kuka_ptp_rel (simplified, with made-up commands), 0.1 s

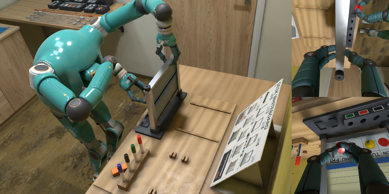R joints 100 45 -68 129 47 -104 17, 487 -50 136, 69 -2 -72, 12 99 9, 6, tips 0 -13 145, 12 9 146, -12 12 147. L joints 132 43 -83 62 -68 102 -130, 565 80 284, 1 1 -100, -100 0 -1, 17, tips 0 17 144, 12 -17 145, -12 -17 145. Torso joints 431. Base. Camera 1060 -836 980, -44 62 -65, 87 48 -14

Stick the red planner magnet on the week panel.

R: PTP_REL {A1 2.08, A2 -3.09, A3 -2.99, A4 -0.58, A5 -2.94, A6 -0.70, A7 -3.11}
R: GRIP(0.0)
L: GRIP(2.6)
